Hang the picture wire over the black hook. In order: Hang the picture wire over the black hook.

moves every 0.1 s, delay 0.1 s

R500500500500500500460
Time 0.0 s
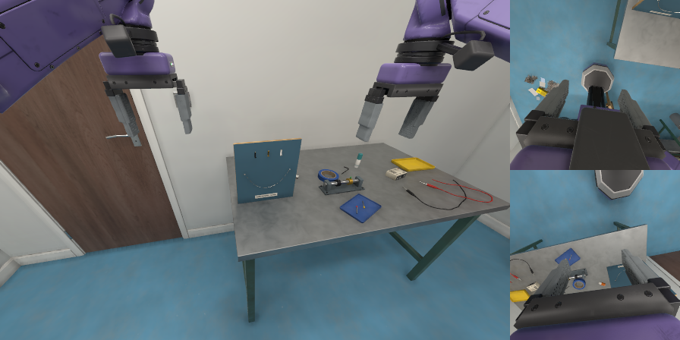C533 R567536337500600500401500484094e589521267 L451533334500600500599500515094e436522265

R499502502500496497460
R498506505501490493460
R496512510502483487464
R495515514503478483500
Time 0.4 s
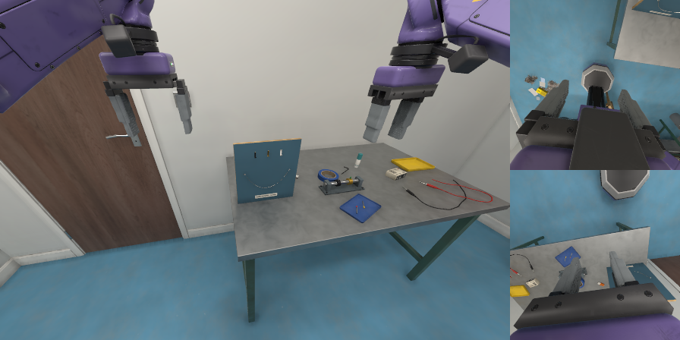C533 R566538339507600502404508474022e588521267 L451533334500600500599500515094e436522265

R495518519503472480500
R496520523502468477500
R497522526501466476500
R497522528501465475500
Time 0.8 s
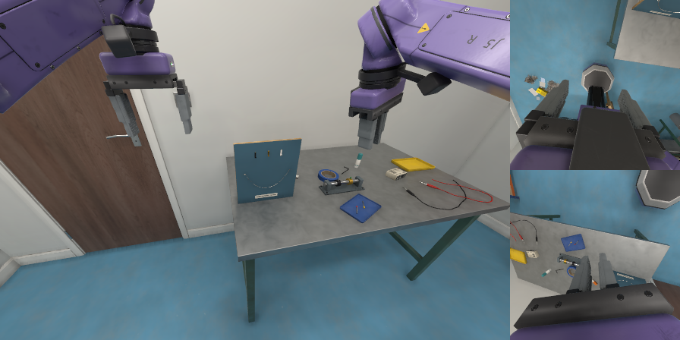C533 R565545346532594511425532442018e585521270 L451533334500600500599500515094e436522265

R497522530500464475500
R497522531500464475500
R496522532499464475500
R495522533499465476500
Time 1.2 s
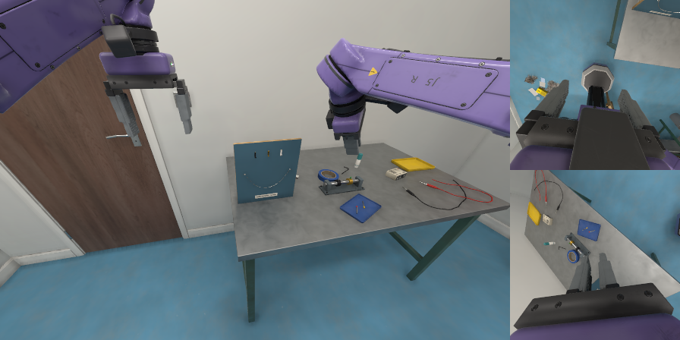C533 R564553357551581530470548418018e584522274 L451533334500600500599500515094e436522265

R493521533498465475500
R491521533498465475500
R489521532498465474500
R487521531498465474500
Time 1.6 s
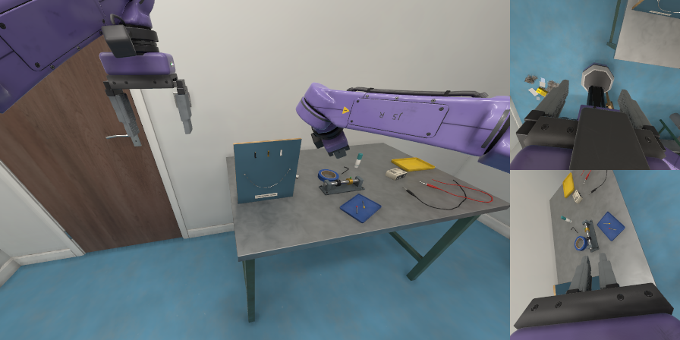C533 R561561369556565551523547415018e584524277 L451533334500600500599500515094e436522265

R486522530498466473500
R484522529499466473500
R482522527499467472500
R481522524500467471500e500504506
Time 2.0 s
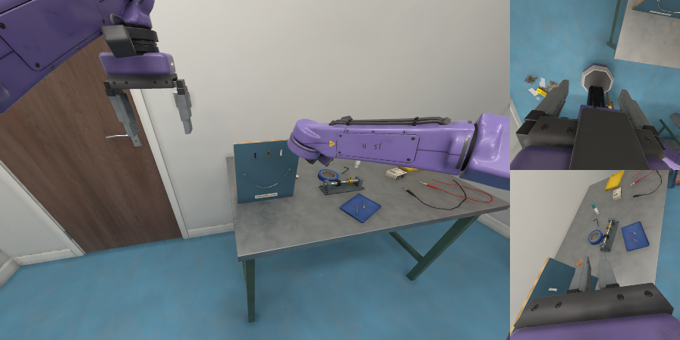C533 R555569380550548572569528434018e585527281 L451533334500600500599500515094e436522265

R479522521500468470500
R477522519501469470500
R476522517502470469500
R475522514503470468500
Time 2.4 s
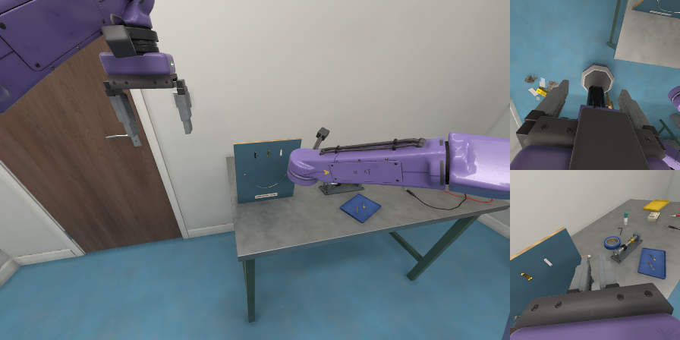C533 R547577387533532589594497466018e583528284 L451533334500600500599500515094e436522265

R474523512504471467500
R473523509505472467500
R472524507506473467500
R472524505507474466500
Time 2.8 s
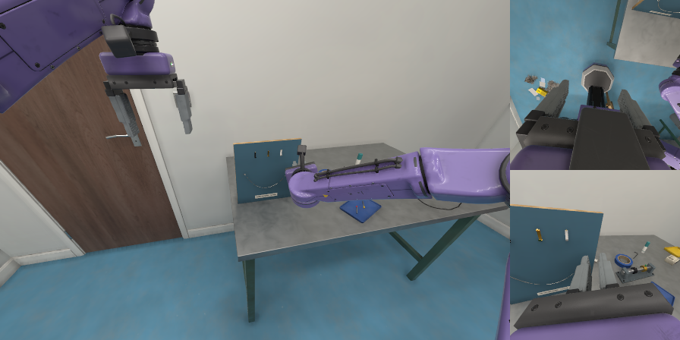C533 R538584391513519597593463495018e581529286 L451533334500600500599500515094e436522265

R472525503508474466500
R472526502509475466500
R471528500510476465500e479508516
R471530500511476465500e476510517
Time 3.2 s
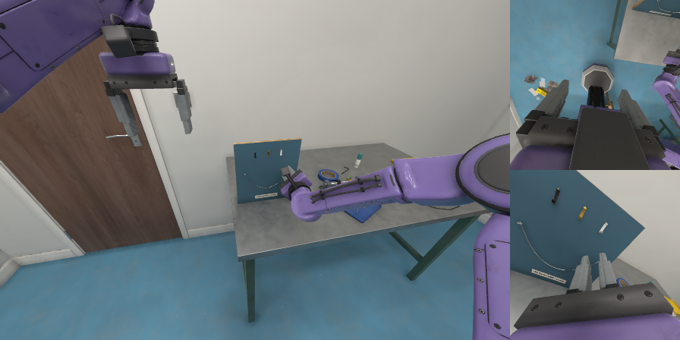C533 R528594392488509599567427515018e576531291 L451533334500600500599500515094e436522265

R472531500511477466500
R475532500510478469500
R479531500510481472500
R482529500509483475500
